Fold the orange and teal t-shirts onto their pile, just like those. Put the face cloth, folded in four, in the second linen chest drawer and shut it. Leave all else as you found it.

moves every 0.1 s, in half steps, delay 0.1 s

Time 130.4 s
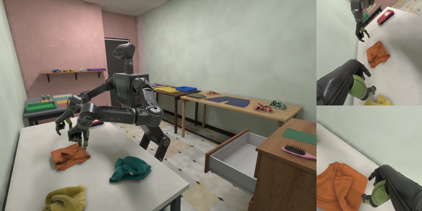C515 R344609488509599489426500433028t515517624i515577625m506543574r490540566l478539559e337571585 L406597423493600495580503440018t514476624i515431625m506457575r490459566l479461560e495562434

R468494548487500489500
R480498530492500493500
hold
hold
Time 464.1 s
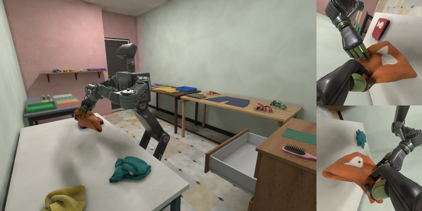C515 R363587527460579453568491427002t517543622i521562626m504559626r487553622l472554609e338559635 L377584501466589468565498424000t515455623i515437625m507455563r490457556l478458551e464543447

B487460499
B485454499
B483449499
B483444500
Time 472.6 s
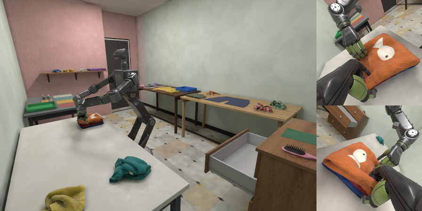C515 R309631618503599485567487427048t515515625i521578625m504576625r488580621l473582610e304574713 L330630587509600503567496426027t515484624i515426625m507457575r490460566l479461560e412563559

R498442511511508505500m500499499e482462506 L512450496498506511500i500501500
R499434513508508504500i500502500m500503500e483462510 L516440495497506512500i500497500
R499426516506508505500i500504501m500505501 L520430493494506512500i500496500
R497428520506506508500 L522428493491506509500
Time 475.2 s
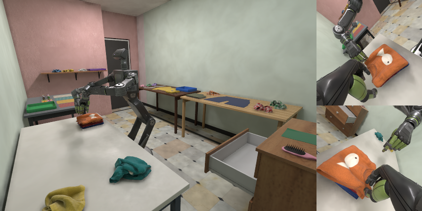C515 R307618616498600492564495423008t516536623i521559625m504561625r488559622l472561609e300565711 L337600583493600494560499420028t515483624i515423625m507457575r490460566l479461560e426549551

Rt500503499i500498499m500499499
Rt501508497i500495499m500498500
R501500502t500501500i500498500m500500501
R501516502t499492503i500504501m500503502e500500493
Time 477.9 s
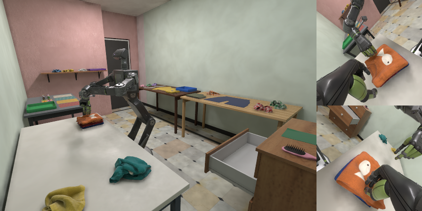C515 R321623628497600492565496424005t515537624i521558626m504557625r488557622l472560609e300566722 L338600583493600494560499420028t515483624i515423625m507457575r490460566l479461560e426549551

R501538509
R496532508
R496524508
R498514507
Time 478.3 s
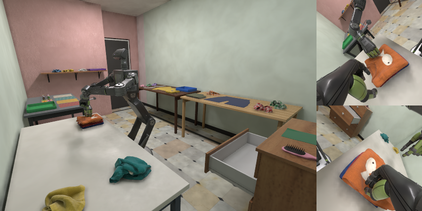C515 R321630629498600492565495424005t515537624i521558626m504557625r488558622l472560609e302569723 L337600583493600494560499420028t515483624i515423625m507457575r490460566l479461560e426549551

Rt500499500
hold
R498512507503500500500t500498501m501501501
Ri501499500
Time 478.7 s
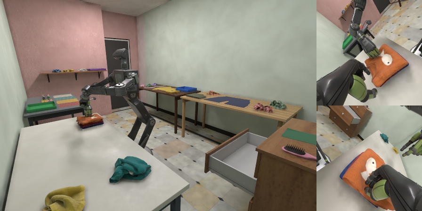C515 R321631629498600491565495424005t515537624i521558626m504557625r488558622l472560609e302570724 L338600583493600494560499420028t515483624i515423625m507457575r490460566l479461560e426549551

hold
R499512506t500497501m500501500
hold
Rt500497500
R498510507t500493500i500503499m500505500r500504500l500504500
R493494508503504500500t500482500i500513499m500515500r500509500l499511500
R488472507504508502500t500481500i499515499m500516500r500509500l500511500
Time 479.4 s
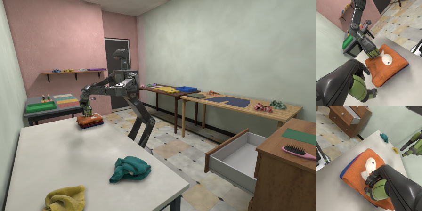C515 R321630629498600491565495424006t515536624i521558625m504558625r488559622l472561609e302570724 L338600583493600494560499420028t515483624i515423625m507457575r490460566l479461560e426549551

R484448505502512503500t500484500i499513500m500513500r500508500
R484434502500514503500t500498500i499505500m500501500
R484426502500514503500t500504500i500499501m500497500
R482424503501514502500t500506500i500496501m500496500e486460508
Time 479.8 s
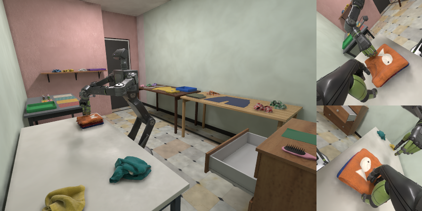C515 R318622630496600493558497419041t515518624i521573624m504574625r488569622l472572609e300565726 L337600583493600494560499420028t515483624i515423625m507457575r490460566l479461560e426549551

R482426503501514502500
R482432503501514502500
R485440503501512502500
R487448502501510502500
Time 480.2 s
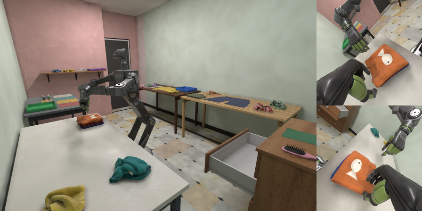C515 R313606630494600495550498413031t515524624i521569625m504570625r488570622l472572609e298558728 L337600583493600494560499420028t515483624i515423625m507457575r490460566l479461560e426549551

R494468502501506502500
R498486501
hold
hold
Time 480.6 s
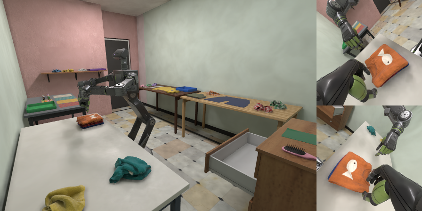C515 R311599630493600496545500411031t515524624i521569625m504570625r488570622l472572609e297554728 L337600583493600494560499420028t515483624i515423625m507457575r490460566l479461560e426549551

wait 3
R503500500
hold
R501500502
hold
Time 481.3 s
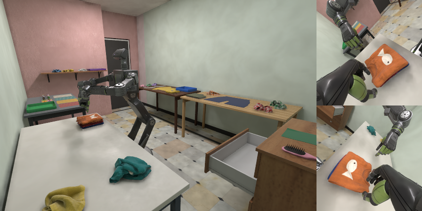C515 R311599630493600496545500411031t515524624i521569625m504570625r488570622l472572609e297555728 L337600583493600494560499420028t515483624i515423625m507457575r490460566l479461560e426549551

hold
B500501500
B501505500
B502511500
B502518500
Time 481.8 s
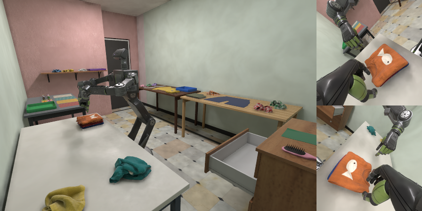C515 R312600630493600496545499411031t515524624i521569625m504570625r488570622l472572609e298555727 L338600582493600494560499420028t515483624i515423625m507457575r490460566l479461560e427549550

B503524500
B504530500
B505535500
B505541500
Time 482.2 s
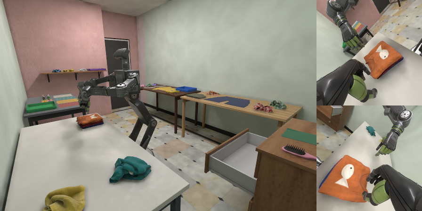C515 R317599620493600496545499411031t515524624i521569625m504570625r488570622l472572609e302555718 L344600572493600494560499420028t515483624i515423625m507457575r490460566l479461560e432549542

B506545500
B507550500
B508553500
B508557501
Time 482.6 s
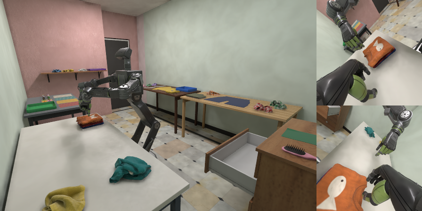C515 R327600602493600496545499411031t515524624i521569625m504570625r488570622l472572609e312555702 L353600555493600494560499420028t515483624i515423625m507457575r490460566l479461560e441549525

B508560501
B508563500
B509564500
B509566500
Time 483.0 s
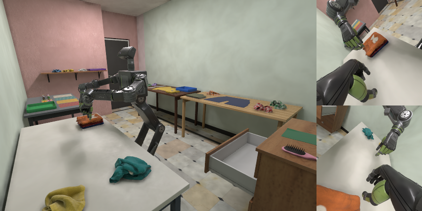C515 R340600578493600496545500411031t515524624i521569625m504570625r488570622l472572609e325555679 L367600531493600494560499420028t515483624i515423625m507457575r490460566l479461560e454549502

B509567500
B509568500
B509566500
B509566500
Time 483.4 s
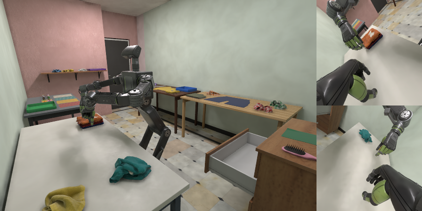C515 R355600552493600496545500411031t515524624i521569625m504570625r488570622l472572609e339555653 L381600505493600494560499420028t515483624i515423625m507457575r490460566l479461560e468549476

B509564500
B509563501
B508560500
B507556500
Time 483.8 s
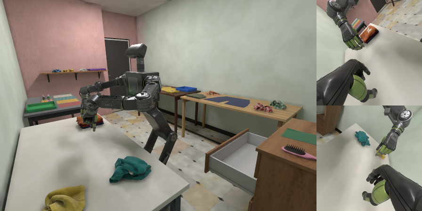C515 R369599528493600496546500411031t515524624i521569625m504570625r488570622l472572609e353555629 L395600481493600494560499420028t515484624i515423625m507457575r490460566l479461560e482549452

B507553500
B507548500
B506544500
B505539500
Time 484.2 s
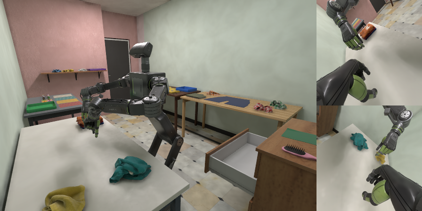C515 R380599508492600496546500411031t515524624i521569625m504570625r488570622l472572609e364555608 L406600461493600494560499420028t515483624i515423625m507457575r490460566l479461560e494549431

B505533500
B504527500
B503522500
B502516500
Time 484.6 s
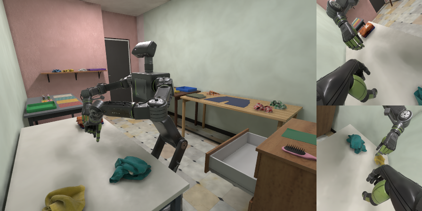C515 R387600496492600496546500411031t515524624i521569625m504570625r488570622l472572609e372555595 L413600449493600494560499420028t515484624i515423625m507457575r490460566l479461560e501549418

B501510500
hold
hold
hold
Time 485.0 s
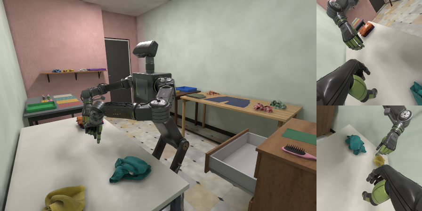C515 R388599493492600496546500411031t515524624i521569625m504570625r488570622l472572609e374555591 L415600446493600494560499420028t515484624i515423625m507457575r490460566l479461560e504549414

hold
hold
R506498498 L506498498t500499500
R521502492 L517500490t500495500i500504500
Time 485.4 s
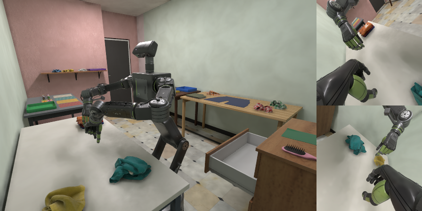C515 R388600494493600496545500411031t515524624i521569625m504570625r488570622l472572609e374555591 L414600446493600494560499420028t515483624i515423625m507457575r490460566l479461560e504549414

R540506483498500501500 L529502482502498499500
R554508475 L537504473
R562508472 L544504468502498499500t500492499i500507499m500500499r500500499l500500499
R565510470498500501500 L547504466503498498500t500499500i500501500r499500500l501500500
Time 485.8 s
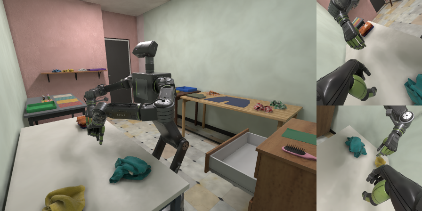C515 R397601489492600495545499411031t515524624i521569625m504570625r488570622l472572609e374556587 L421601441494600495561499421022t515479624i515427625m507457575r490460566l479461560e509549414

R568512468 L550506463502496496500t501492499i501507499m500500498r500500499l500500499
R574514466498500501500 L553506461502496496500t500503501i500497501m499500500r500500501l501500500
R577514466497500502500 L556506461503498498500
R578512465 L556506461503498498500i499496501
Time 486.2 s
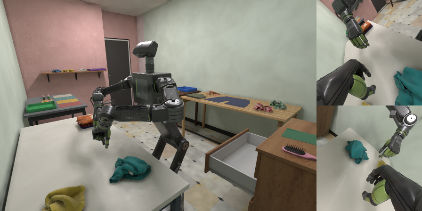C515 R410604483492599495545499411031t515524624i521569625m504570625r488570622l472572609e375561577 L430603434496600496563500422014t516474624i516432624m506457573r490460566l479461559e519549413

R577512466498502501500 L556508461502496496500e544486503
R575512467498502501500 L553506461502496496500e542486504
R571514468497500502500 L550504463
R565512470 L547506466502498499500
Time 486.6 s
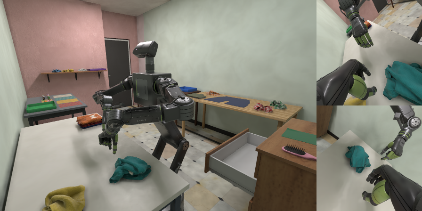C515 R428607474490599493545498411031t515524624i521569625m504570625r488570622l472572609e378566563 L443605424498600499565500424021t515478625i515428625m506457574r490460566l479461559e530547414

R560510474498500501500e525514447 L544504468502496496500
R553508478 L538502474
R544506483498500501500 L530502480502498499500
R526504491 L519502489
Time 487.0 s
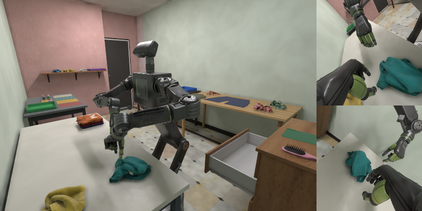C515 R441610468489599492545498411031t515524624i521569625m504570625r488570622l472572609e384570552 L453606417499600500566500425021t515478625i515428626m506457574r490460566l479461559e537546415

hold
R500498503
hold
hold
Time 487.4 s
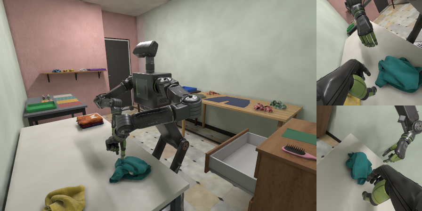C515 R443610467489599492545498411031t515524624i521569625m504570625r488570622l472572609e386571549 L454606416500600500567500425021t515478625i515428625m506457574r490460566l479461559e538545416

hold
hold
R500496503
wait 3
L481512509500502497500t500495499i500503499
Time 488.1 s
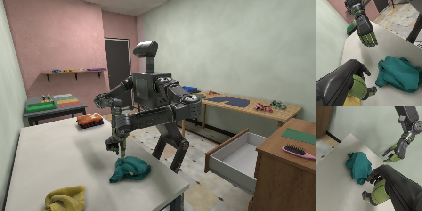C515 R443610467489599492545498411031t515524624i521569625m504570625r488570622l472572609e386571549 L454606416500600500567500425021t515478625i515428625m506457574r490460566l479461559e538545416

L462528513502504496500t500487497i501511498m500500498r500500498l500500499
L453542514502506496500t500494499i500504499m501500500r500500499l499500500
L456546515502506496500t501488497i501511497m500500499r500499498l500500498
L465550516504506495500t500501500i500501500m500499501r500500501l500500501
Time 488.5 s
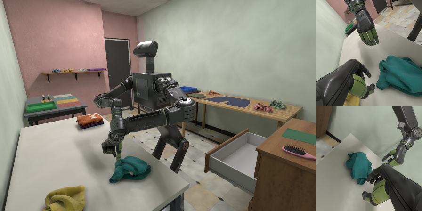C515 R443610467489599492545498411031t515524624i521569625m504570625r488570622l472572609e386571549 L448612418502600501565500424008t515469623i516435624m506457573r490460565l479461559e530549415

L476552518504506495500t499507502i499496502m500499502
L485554516502504496500t499509502
L489550513500504497500m500500501
L494544509502504499500
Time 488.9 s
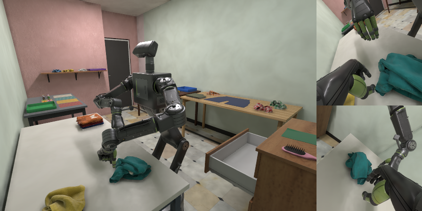C515 R442610467489599492545498411031t515524624i521569625m504570625r488570622l472572609e386571549 L442622421506600504561500421012t515472624i515433625m506456574r490460566l479461560e521556415

L496536505502504499500
L500520503
hold
hold
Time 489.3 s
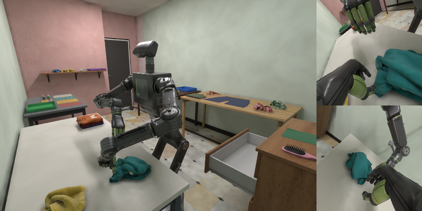C515 R443610467489599492545498411031t515524624i521569625m504570625r488570622l472572609e386571549 L441632422507600505559500420015t515474624i515432626m506456574r490460566l478461560e517560416

hold
L500498503
L501500504e496494498
L508508504
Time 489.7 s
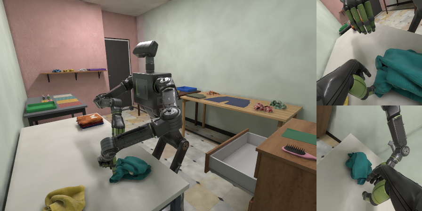C515 R443610467489599492545498411031t515524624i521569625m504570625r488570622l472572609e386571549 L441632422507600505559500420015t515474624i515432626m506456574r490460566l478461560e517560416

L514514505
L518520507500498500500
L516518505
L510510503
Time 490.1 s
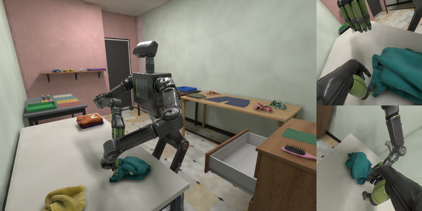C515 R443610467489599492545498411031t515524624i521569625m504570625r488570622l472572609e386571549 L444636423507600505560500420015t515474624i515432626m506456574r490460566l478461560e519560416

L502502503
L500498503
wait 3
L501498502
L501508502
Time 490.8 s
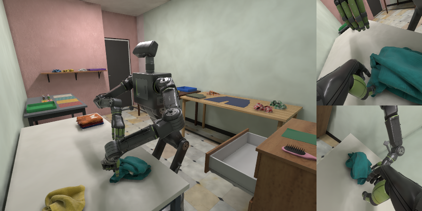C515 R443610467489599492545498411031t515524624i521569625m504570625r488570622l472572609e386571549 L445637423507600505560500420015t515474624i515432626m506456574r490460566l478461560e519560416

L501518502
L501522504
L501520504
L501514502
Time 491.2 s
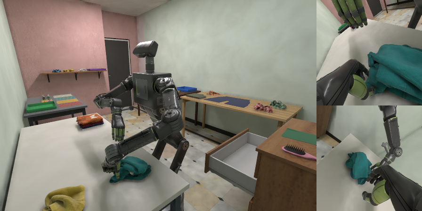C515 R443610467489599492545498411031t515524624i521569625m504570625r488570622l472572609e386571549 L445641423507600505560500420015t515474624i515432626m506456574r490460566l478461560e519562417

L501508502
Lt500501501
hold
L501504502t499502501
hold
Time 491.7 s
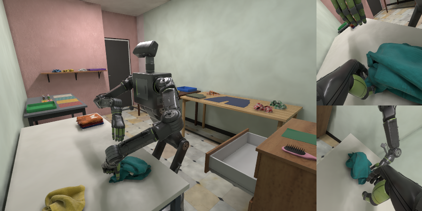C515 R443610467489599492545498411031t515524624i521569625m504570625r488570622l472572609e386571549 L445642423507600505560499420015t516474624i515432626m506456574r490460566l478461560e518563417

L502504503
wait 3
Lt498503501
Lt499496500i500506500
Lt499495500
Lt499494500i500507500
L502502503i501507500
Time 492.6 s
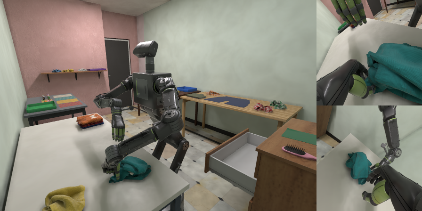C515 R443610467489599492545498411031t515524624i521569625m504570625r488570622l472572609e386571549 L445642422507600504560499420011t516472625i515435626m506456574r490460566l478461560e518563417

Lt499494500i501507500
Lt500494499i501508499
Lt500493499i501508499
Lt500493499i501507499
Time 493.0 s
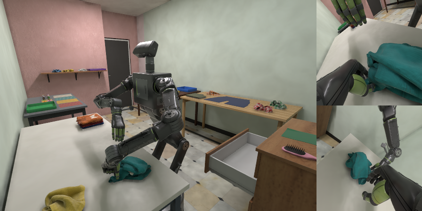C515 R443610467489599492545498411031t515524624i521569625m504570625r488570622l472572609e386571549 L445642422507600505560499420004t515468625i516443626m506456574r490460566l478461560e518563417

Lt500499500i501506499
Li501507498
hold
L502504503
Lt500488497i501509497m500500499r500500499l500500499
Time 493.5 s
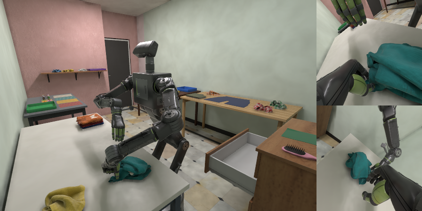C515 R443610467489599492545498411031t515524624i521569625m504570625r488570622l472572609e386571549 L445642423507600505560499420001t515468625i516448626m506456574r490460566l478461560e518563417

Lt502474490i504523489m500500497r500500497l500500497
Lt504462481i507534479l501500497
L502504503t505461479i508537476m500500497r500500497
Lm500500497r500500497l501499498
Lm500500497l501499498
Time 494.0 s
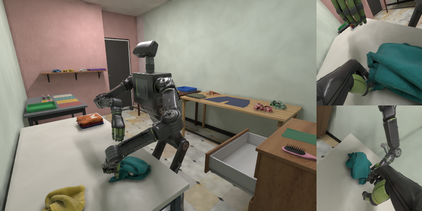C515 R443610467489599492545498411031t515524624i521569625m504570625r488570622l472572609e386571549 L445642422507600505560500420000t516465624i517449625m506456571r490460563l479461557e518563417

Lt504461480m500500497r500500497l500500498
L502504503i508538476m500500497r500500497l500500498
Lm500500497l500500498
Lm500500497r500499498l500499498
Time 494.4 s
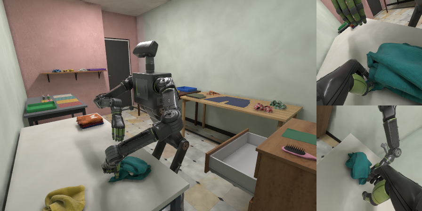C515 R443610467489599492545498411031t515524624i521569625m504570625r488570622l472572609e386571549 L445642422507600505560500420000t516464624i517448626m506456567r490460559l479460554e518563417

Lm500500497r500499498l500499498
Lm500499498
Lm500499498r500499499l500499499
Ll500499499
Lr499499499
Lr499499499
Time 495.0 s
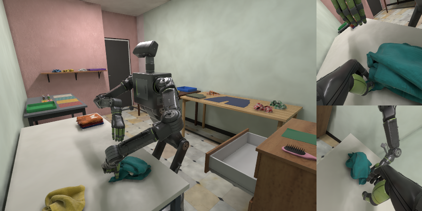C515 R443610467489599492545498411031t515524624i521569625m504570625r488570622l472572609e386571549 L445642422507600505560500420000t516464624i517448626m506455562r490458556l478458551e518563417

Lr499499499
Lr500499499
hold
Lr500499500
hold
R498498507t500493500i500508500m500507500r500508500l500508500 L501500504
R487492517499502498500t500486500i500515500m500514500r500512500l500515500 L496490505
R477486527496506498500r500513500 L493478508500500503500
R470484534495508496500 L489468508
